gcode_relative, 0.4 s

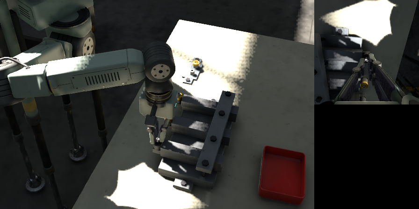R 640 -43 89, 0 0 -100, -87 -49 0, 8. Base. Camera 1134 -553 895, -50 51 -70, 72 70 0

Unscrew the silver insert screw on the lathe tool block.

G91 G1 X-3.2 Y-4.8 Z0.1 A0.4 B0.0 C50.9 S0.0
